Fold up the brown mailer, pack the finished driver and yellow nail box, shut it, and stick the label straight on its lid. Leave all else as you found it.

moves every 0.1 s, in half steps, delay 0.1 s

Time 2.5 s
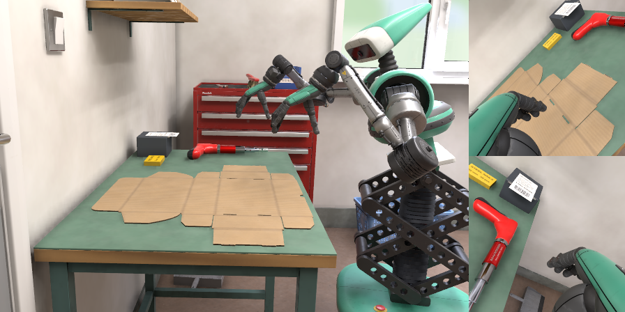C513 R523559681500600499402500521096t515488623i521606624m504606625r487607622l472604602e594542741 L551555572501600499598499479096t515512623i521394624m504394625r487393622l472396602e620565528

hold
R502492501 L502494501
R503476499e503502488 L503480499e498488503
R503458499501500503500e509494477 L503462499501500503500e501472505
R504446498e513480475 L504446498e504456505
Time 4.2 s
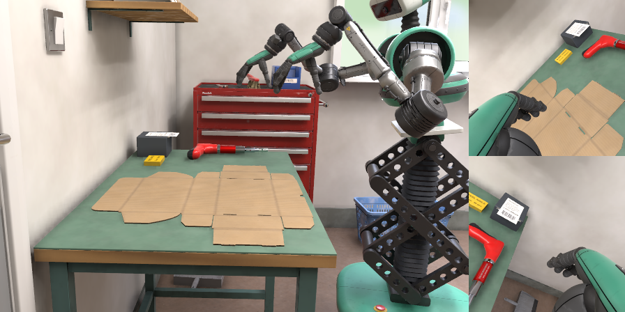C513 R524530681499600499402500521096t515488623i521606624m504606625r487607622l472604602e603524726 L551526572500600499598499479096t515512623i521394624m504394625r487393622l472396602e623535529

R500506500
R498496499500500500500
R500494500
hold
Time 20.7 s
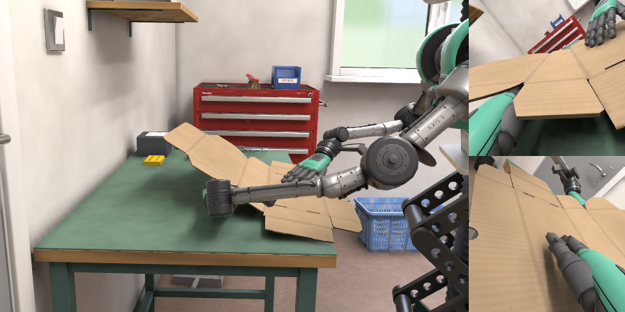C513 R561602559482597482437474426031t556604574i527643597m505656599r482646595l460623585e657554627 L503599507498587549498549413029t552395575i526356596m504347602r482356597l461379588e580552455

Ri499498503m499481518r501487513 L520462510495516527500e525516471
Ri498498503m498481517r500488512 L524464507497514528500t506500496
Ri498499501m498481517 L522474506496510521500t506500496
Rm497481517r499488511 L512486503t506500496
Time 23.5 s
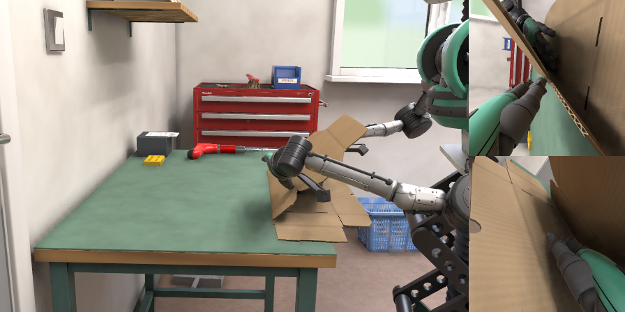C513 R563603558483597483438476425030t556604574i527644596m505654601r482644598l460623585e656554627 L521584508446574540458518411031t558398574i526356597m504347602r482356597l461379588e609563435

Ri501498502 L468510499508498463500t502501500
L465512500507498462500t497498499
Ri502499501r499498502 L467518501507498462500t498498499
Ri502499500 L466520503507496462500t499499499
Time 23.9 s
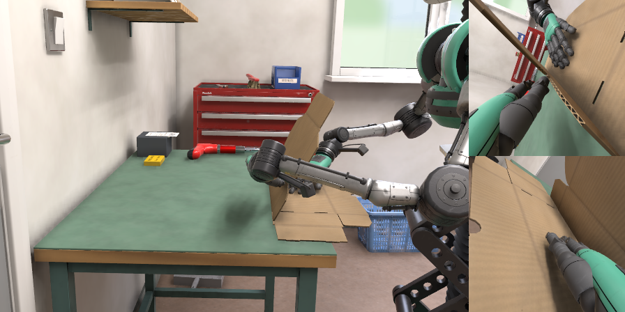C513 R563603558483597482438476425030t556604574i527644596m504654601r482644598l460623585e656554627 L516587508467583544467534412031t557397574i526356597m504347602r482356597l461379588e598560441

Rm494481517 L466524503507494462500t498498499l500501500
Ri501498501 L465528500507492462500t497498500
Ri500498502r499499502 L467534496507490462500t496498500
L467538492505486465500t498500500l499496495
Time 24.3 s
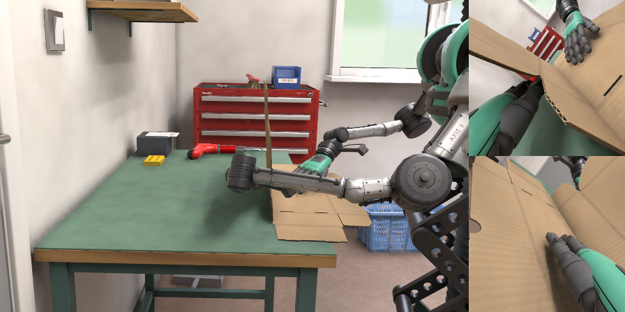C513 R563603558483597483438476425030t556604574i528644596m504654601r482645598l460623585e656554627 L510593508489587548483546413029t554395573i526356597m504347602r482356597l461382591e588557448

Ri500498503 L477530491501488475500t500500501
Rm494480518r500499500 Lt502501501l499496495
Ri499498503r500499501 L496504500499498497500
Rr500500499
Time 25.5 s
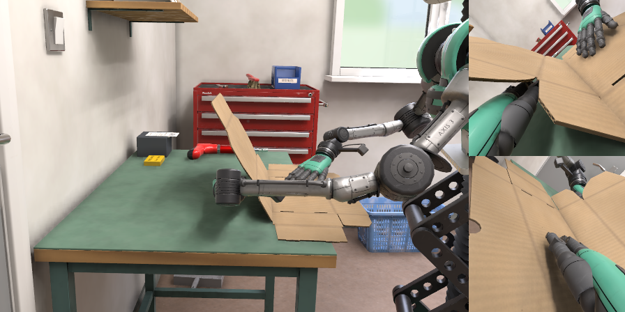C513 R563603558483597482438476425030t556604574i527643597m504654601r482645598l460623585e656554627 L507596507496587548493548413030t556396574i526356597m504347602r482356597l461380588e584554451

Rm494479518r500499501 Lt499500500
R500520507i498498502r501499500 L496502491500498500500
R498508503 L487498455496494502500
R493492500 L480492418493490503500
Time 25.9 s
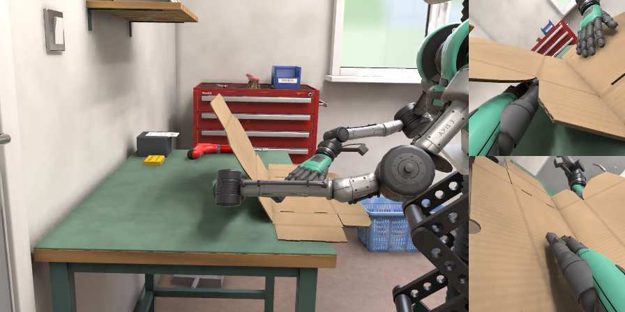C513 R563603558484597483438476425029t556604574i526643597m504653603r483644598l460623585e656554627 L507596503495588548494547412030t555396574i526356597m504347602r482356597l461380588e584554449

R491480499i499498502r500501500 L478488398492490505500
R493474500i501501499m495482514 L483486396491488504500
R498470508i501502498m498487510r499501500 L492482397487484499500
R500464519i501502498m498491506 L505476403485482493500
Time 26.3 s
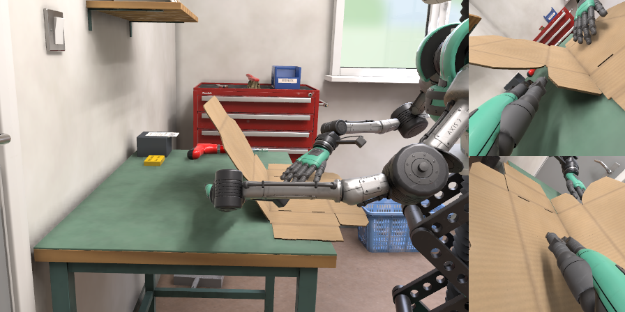C513 R561597558487598486437481425021t556604574i526642598m500637617r483645598l460623585e653553627 L503593481489591540502541409030t555396574i526356597m504347602r482356597l461379588e587552439

R506464541m499500500r500500499 L527472416484482492500
R507466562502498497500m504513490r500502498 L550470430485480491500
R512472584502494497500m505518485 L572466443486480492500
R514474597503494499500m505514487r500501498 L584464455489480491500e595490424
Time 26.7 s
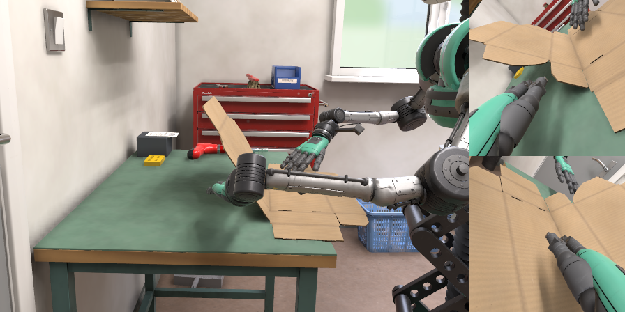C513 R563590570490599487438483423025t556604574i526643597m502646610r482645598l460623585e656546634 L512587466489595529517530406030t555396574i526356597m504347602r482356597l461379588e600552425

R514476604503494499500m502508492r500502498 L588462459491482492500e598484431
R512476603501494498500 L589462461491482492500e597482444
R512478603502494497500r500501498 L589464458489480491500e595484459
R512476603502494497500r500502498 L589464458489480491500
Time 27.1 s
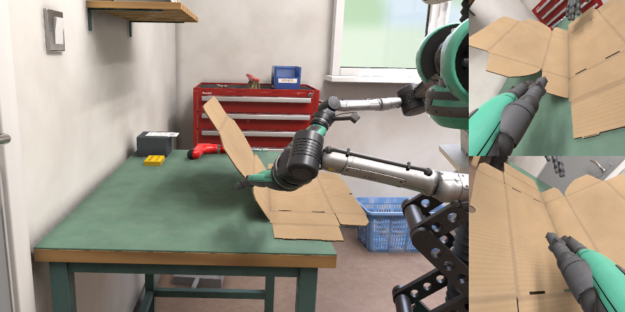C513 R565585591490599488441484421029t556604574i526643597m504654602r483645598l460623585e662535641 L530579457490598520532522408030t555396574i526356597m504347602r482356597l461379588e621548413

R514478604502492497500 L588464459490480489500
R513480594r500501498 L579468462490482489500
R507486558501496498500r500502498 L549480476
R504496521 L518494490
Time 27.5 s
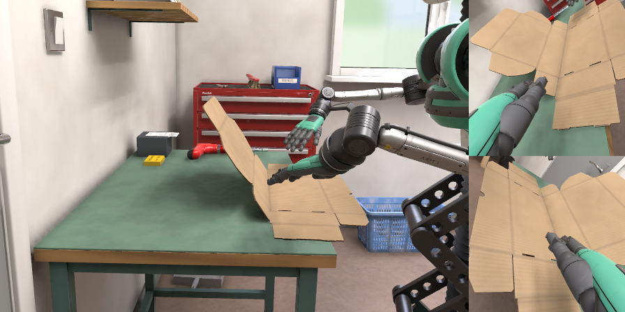C513 R568581609492599488444485418029t556604574i526643597m504654602r483644599l460623585e665528644 L546573450493599513543514411030t555396574i526356597m504347602r482356597l461379588e637547411

Rr499502497
Rr499502498
hold
hold
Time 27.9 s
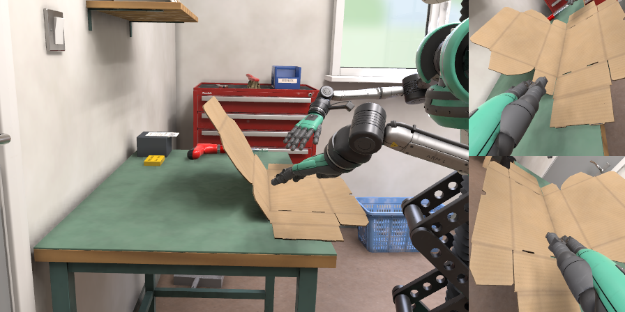C513 R568581610492599488445486418029t556604574i526643597m504654602r482646597l460623585e665528644 L546573449494599513543514411030t555396574i526356597m504347602r482356597l461379588e636547411

L503498499
Rr500499500 L504498500
hold
Rr500499501
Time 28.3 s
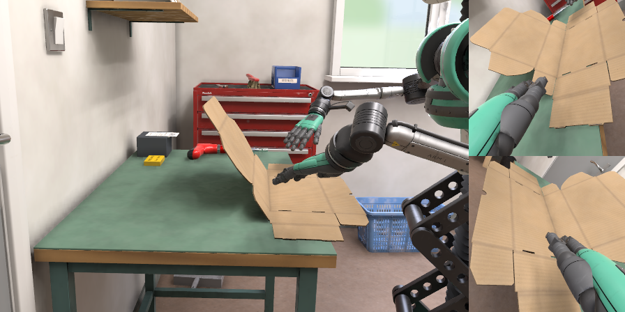C513 R568581610492599488445486418029t556604574i526643597m504654602r482645597l460623585e665528644 L547572449494599513543514411030t555396574i526356597m504347602r482356597l461379588e637547411

hold
hold
B499498503
B494492511
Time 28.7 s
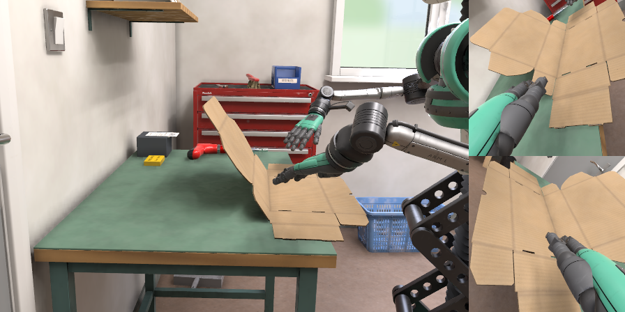C513 R568581610492599488445486418029t556604574i526643597m504654602r482645597l460623585e665528644 L547573449494599513543514411030t555396574i526356597m504347602r482356597l461379588e637547412

Ll500501500 B487482523
B481472535
B477466543
Ll499496495 B476464545
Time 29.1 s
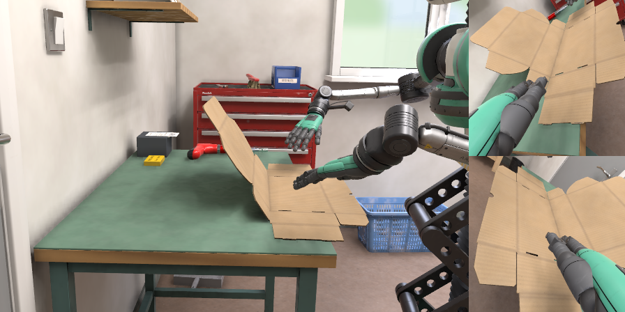C513 R569581609493599488453486413029t556604574i526643597m504654602r482645597l460623585e663528652 L563572448493599512551514415030t555396574i526356597m504347602r482356597l461382591e656547418

B477466543
B481471537
B486480526
B493490513
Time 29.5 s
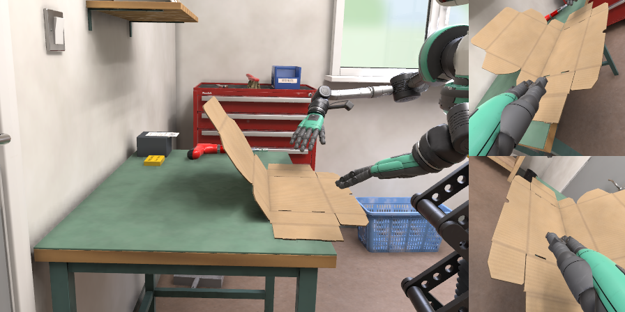C513 R571581610494599487462486409029t556604574i526643597m504654602r482645597l460623585e659528662 L582572448492599511560514421030t555396574i526356597m504347602r482356597l461379588e677547429

L496502495500500500500
L496504495
hold
hold
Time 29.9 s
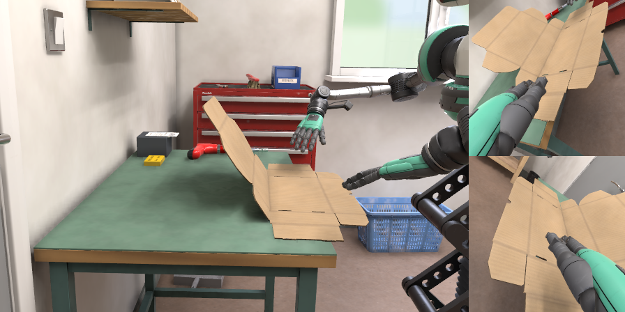C513 R571581609495599487462486408029t556604574i526643597m504654602r482645597l460623585e659528662 L582573448492599511560514422030t555396574i526356597m504347602r482356597l461379588e679547429

hold
hold
hold
Lt501500500l500501500
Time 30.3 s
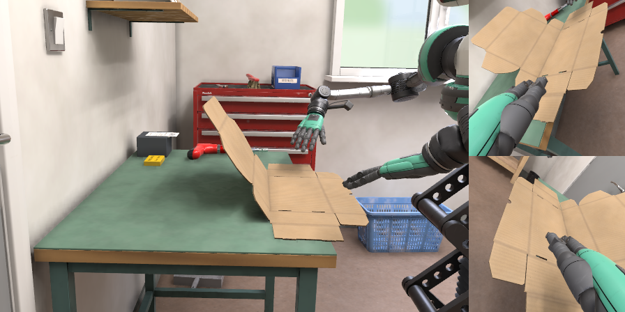C513 R571581609495599487462486408029t556604574i526643597m504654602r482645597l460623585e659528662 L582573448491599511560514421030t555396574i526356597m504347602r482356597l461379588e679547429

Lt509506503i500504505m500502502
Lt522529518i498510511m500511511r501504505
Lt516559537i496525521m500521517r503516515l502501501
Lt485583545i495532522m500533519r504522518l506507506
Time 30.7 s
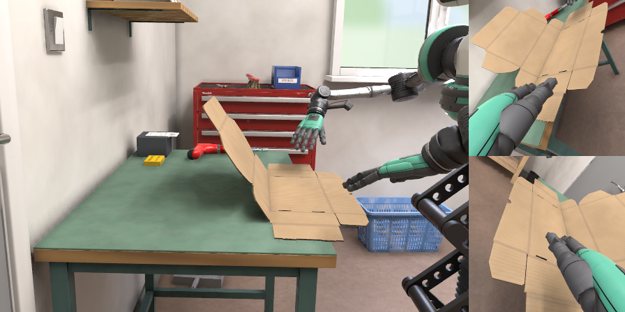C513 R571581609495599487462486408029t556604574i526643597m504654602r482645597l460623585e659528662 L582573448491599511560514421045t576423592i524368609m504358612r483361603l462383592e679547429

Lt446586533m500530513r504525516l508508507
Lt449559514i498514506m500521506l508509507
Lt464529500i500505502m500512502r501514506l505506504
Lt486513497i500502501m500507500r501509503
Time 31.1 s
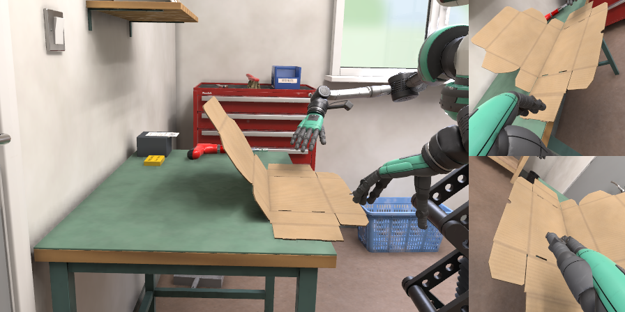C513 R571581609495599487462486408029t556604574i526643597m504654602r482645597l460623585e659528662 L582573448491599511560514421096t523506625i521394624m504390625r487387620l471394601e679547429

Lt492506498
hold
R498500503 L498498503r500501500
R489500526499506497500 L477494535498510499500
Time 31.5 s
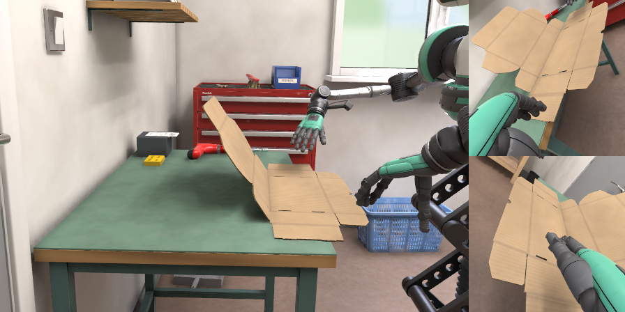C513 R571581610495599487462486408029t556604574i526643597m504654602r482645597l460623585e659528662 L582572448491599511560514421096t516512623i521394624m504394625r488393621l472396602e679547429

R477500554500512493500 L453488574494520499500
R468502569499516490500 L438484595492526498500
R466504571499518490500 L437484600492526498500
R466504571499518490500 L438484598493526496500
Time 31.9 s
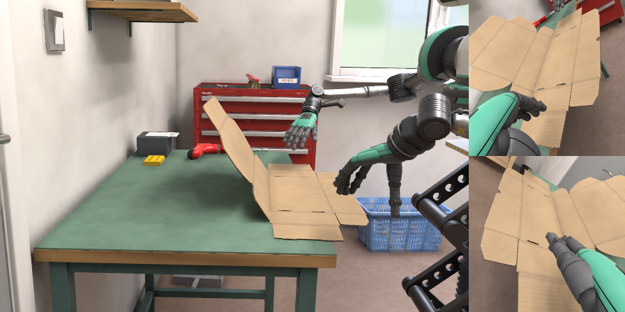C513 R565581622499599486452488413029t556604574i526643597m504654602r482645597l460623585e656530661 L571570465495600507547509412096t515512623i521394624m504394625r488393621l472396602e661541422

R470500568501516491500 L439482597494526499500e385486505
R480500544500510496500 L439482594494526499500e383512535
R493500519501506498500 L438484598496526500500
L437482600494526499500
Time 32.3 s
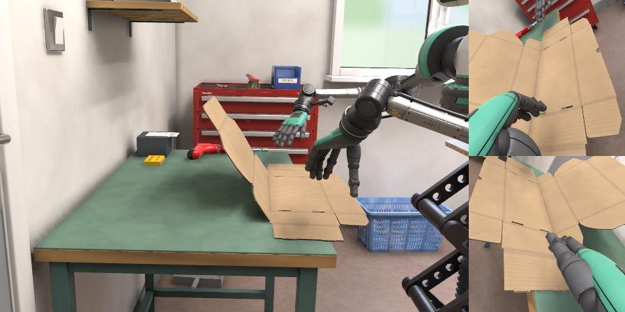C513 R561582631502599486445490417029t556604574i526643597m504654602r482645597l460623585e653531660 L559567484499600503530503405096t515512623i521394624m504394625r488393621l472396602e637541428

R501500498500500500500 L441482602494526499500
L450488603496524500500
R500500500 L464498607496522500500
L481508608497520501500
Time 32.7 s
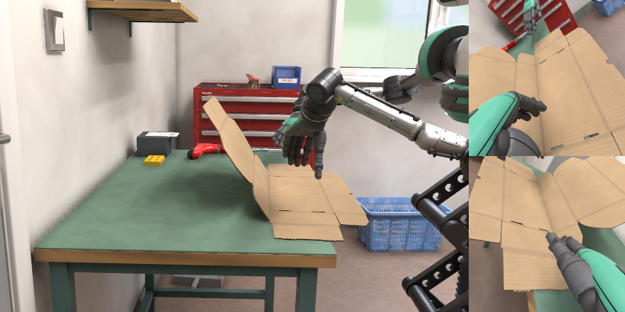C513 R561582631503599486445490417029t556604574i526643597m504654602r482645597l460623585e653531660 L548565505501600498513498401096t515512623i521394624m504394625r488393621l472396602e616543444

L496516612499518502500
L503520611502516501500
L503520607502514501500
L501512571502510501500
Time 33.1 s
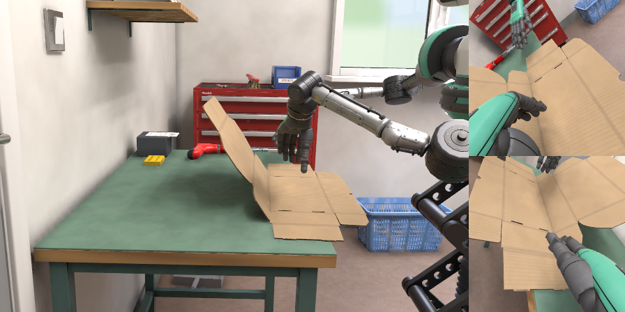C513 R561582631502599486445490417029t556604574i526643597m504654602r482645597l460623585e653531660 L548569528501600498500498400096t515512623i521394624m504394625r488393621l472396602e608544459

L501504529
hold
L502500497
hold
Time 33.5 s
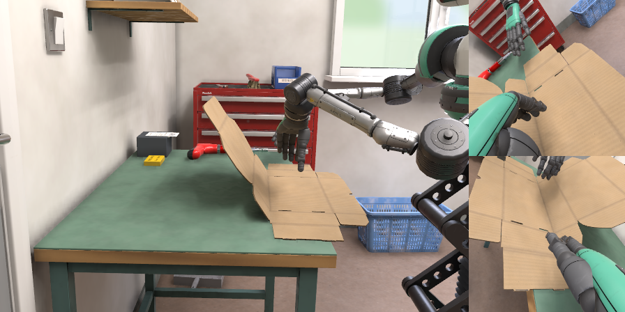C513 R561582631502599486445490417029t556604574i526643597m504654602r482645597l460623585e653531660 L548570532500600498498498400096t515512623i521394624m504394625r488393621l472396602e607545461

hold
R462514501498502496500 L502542513
R425528497497502493500 L502584524
R405536491495502492500 L502604527
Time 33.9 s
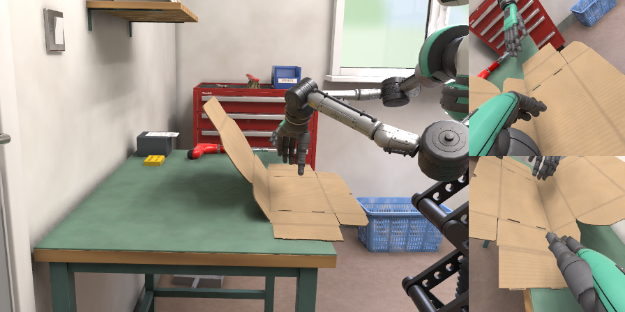C513 R554585631505599484444490418029t556604574i526643597m504654602r482645597l460623585e645535656 L548578534500600498499498400096t515512623i521394624m504394625r488393621l472396602e609547462

R405534491496502491500 L502590524
R412530484497502493500 L503568514
R422522471498502496500 L501542505
R437514450 L502524497
